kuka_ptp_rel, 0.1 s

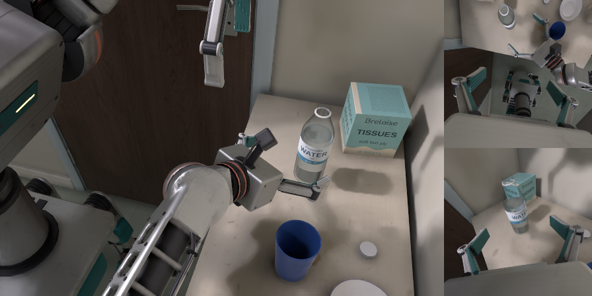R joints 109 16 -86 100 -145 42 -148, 683 174 111, 45 78 -42, 86 -51 -1, 144. L joints 160 27 -99 85 -100 133 -168, 561 159 327, 0 0 -100, 0 -100 0, 144. Torso joints 121. Camera 690 -308 629, -21 66 -72, 96 28 -1

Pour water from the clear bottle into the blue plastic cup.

R: GRIP(144.0)
